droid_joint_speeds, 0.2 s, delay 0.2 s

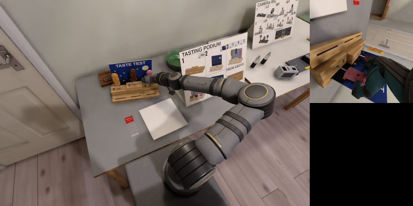R joints 81 71 70 116 6 -2 -156, 565 -72 113, 82 -22 -53, 25 97 -2, 17, tips 13 18 91, 15 58 92, 5 38 53. Torso joints 540. Base. Head -23 55. Camera 5 130 721, 52 -22 -82, -39 -92 0

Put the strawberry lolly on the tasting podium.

[0.00, 0.00, 0.00, 0.00, 0.00, 0.00, 0.00, 0.75, 0.000, -0.013, 0.003, 0.000, 0.016, 0.002, 0.000, 0.000, 0.000, 0.000, 0.000, 0.000, 0.00, 0.00, 0.00]
